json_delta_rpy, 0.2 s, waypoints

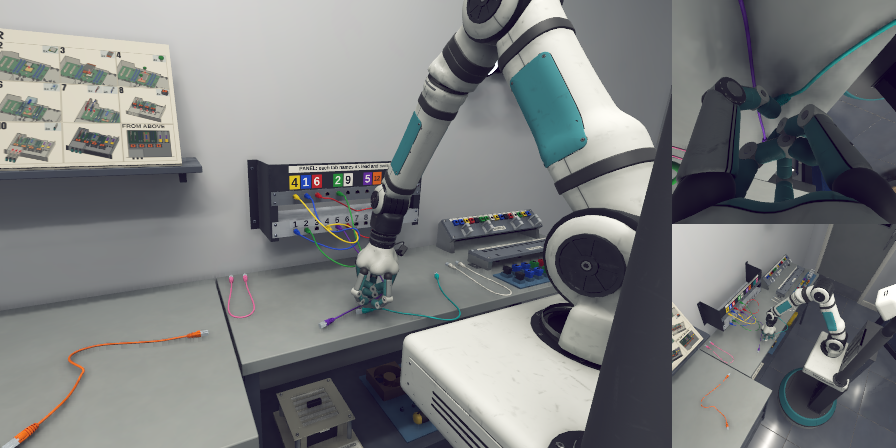R 517 51 898, 7 12 -99, -84 54 0, 22, tips 0 -19 132, -14 5 115, 11 16 133, -11 16 133, 21 7 90. Base. Camera -144 447 1308, 87 -40 -27, -41 -91 2

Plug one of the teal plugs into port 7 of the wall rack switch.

{"arm": {"position": {"x": 5.7, "y": -1.1, "z": -13.9}, "rotation": {"roll": 0.0, "pitch": -0.3, "yaw": 0.1}, "index": {"index_x": -4.5, "index_y": 1.2, "index_z": -6.8}, "middle": {"middle_x": 0.1, "middle_y": -0.1, "middle_z": -0.4}, "ring": {"ring_x": 0.1, "ring_y": -0.3, "ring_z": -0.2}, "little": {"little_x": -0.8, "little_y": -0.1, "little_z": 3.9}}}
